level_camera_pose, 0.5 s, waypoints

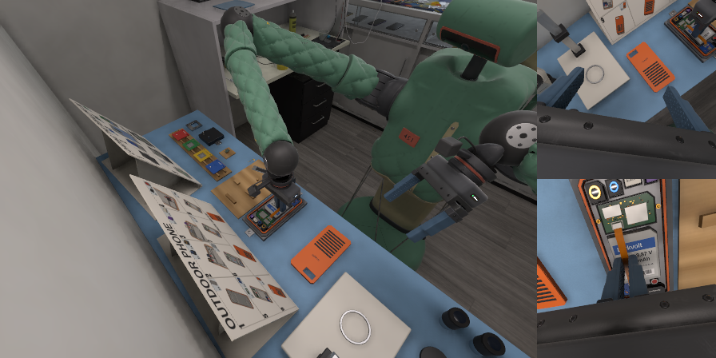R 15 625 432, 0 100 0, -68 0 74, 8. L 251 416 263, -65 73 -19, 6 29 95, 110. Base. Camera 1483, -3 75 66, 100 4 0
R504656358500600500432500574008 L563604316435573481506529595110 B500500500

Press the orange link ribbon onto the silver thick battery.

R504656358500600500433500574015 L563604316435574481505529595110
